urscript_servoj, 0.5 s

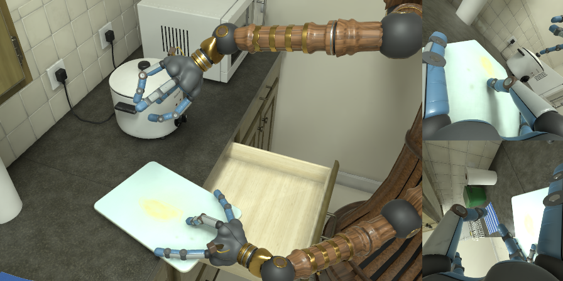R joints -48 110 100 96 127 47 -34, 957 -214 1210, 84 0 -54, -42 64 -64, 39, tips 0 -30 179, 145 0 159, 0 29 179, -146 0 158. L joints -8 34 14 67 74 -67 102, 923 1 957, 49 -87 -6, 3 -5 100, 4, tips 0 -5 172, 126 0 172, 0 -28 176, -124 0 173. Torso joints 315. Camera 1132 694 1896, -28 -69 -67, -93 38 -1
servoj([-0.8294, 1.9160, 1.7454, 1.6786, 2.2124, 0.8122, -0.5878]) # right
rq_move(204) # right
set_thumb([0.000, -0.030, 0.179]) # right
set_index([0.145, 0.000, 0.159]) # right
set_middle([0.000, 0.029, 0.179]) # right
set_ring([-0.146, 0.000, 0.158]) # right
servoj([-0.1326, 0.6012, 0.2403, 1.1615, 1.2947, -1.1617, 1.7828]) # left
rq_move(250) # left
set_thumb([0.000, -0.005, 0.172]) # left
set_index([0.126, 0.000, 0.172]) # left
set_middle([0.000, -0.028, 0.176]) # left
set_ring([-0.124, 0.000, 0.173]) # left
set_torso([0.315])

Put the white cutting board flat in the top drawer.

servoj([-0.8303, 1.9160, 1.7449, 1.6806, 2.2136, 0.8126, -0.5893]) # right
set_thumb([0.000, -0.030, 0.178]) # right
set_index([0.148, 0.000, 0.155]) # right
servoj([-0.1351, 0.6022, 0.2411, 1.1946, 1.2975, -1.1637, 1.8111]) # left
rq_move(255) # left
set_thumb([0.000, -0.019, 0.161]) # left
set_index([0.117, 0.000, 0.177]) # left
set_middle([0.000, 0.005, 0.155]) # left
set_ring([-0.115, 0.000, 0.177]) # left
